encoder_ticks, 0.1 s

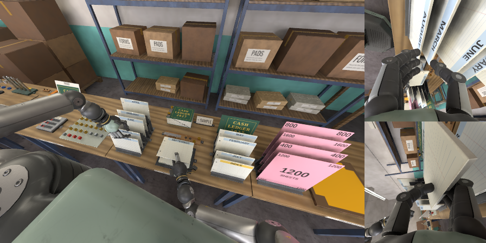R joints 26 5 -107 80 57 -22 -148, 426 211 131, 78 60 -19, -15 -12 -98, 0, tips 0 9 133, 23 27 147, 0 27 147, -23 27 147. L joints 98 103 -113 108 -58 4 -68, 387 527 224, 29 -20 -94, 92 33 21, 20, tips 0 20 145, 23 -19 146, 0 -18 147, -23 -17 146. Torso joints 935. Base. Camera 125 36 820, 61 27 -75, 41 -91 0
2349,2111,827,2959,2696,1798,367,0,0,9,133,23,27,147,0,27,147,-23,27,147,3161,3220,758,3280,1390,2089,1276,20,0,20,145,23,-19,146,0,-18,147,-23,-17,146,935,0,0,2048

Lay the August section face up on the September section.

2349,2110,827,2956,2695,1801,369,0,0,20,124,23,14,143,0,15,144,-23,15,144,3147,3242,723,3257,1471,2049,1184,20,0,20,145,23,-19,146,0,-17,147,-23,-18,146,936,0,0,2048
